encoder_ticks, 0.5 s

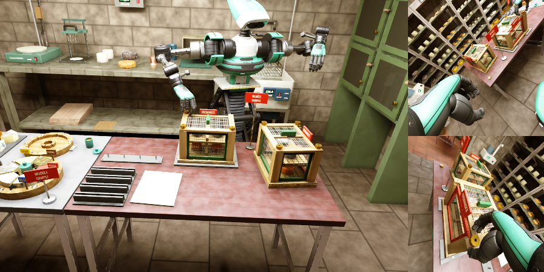R joints 113 106 -113 109 103 -56 -34, 385 -449 206, 0 0 -100, 85 52 0, 40, tips 12 18 125, 24 72 125, 6 73 126, -10 40 66, -22 39 60. L joints 118 104 -84 132 110 -79 -5, 323 307 384, 0 0 -100, -79 61 0, 32, tips 15 -24 124, 21 -70 125, 4 -70 125, -13 -71 122, -28 -73 109. Torso joints 322. Base. Camera 1677 -761 766, -84 27 -47, 28 96 3
3335,3258,761,3287,3224,1407,1659,40,12,18,125,24,72,125,6,73,126,-10,40,66,-22,39,60,3385,3228,1089,3551,3299,1150,1991,32,15,-24,124,21,-70,125,4,-70,125,-13,-71,122,-28,-73,109,322,0,0,2048

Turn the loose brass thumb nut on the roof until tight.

3334,3266,764,3278,3232,1399,1642,36,15,21,125,24,72,125,6,73,126,-10,40,65,-22,40,59,3385,3228,1089,3551,3299,1150,1991,32,15,-24,124,21,-71,125,4,-70,125,-13,-70,122,-28,-72,109,322,0,0,2048
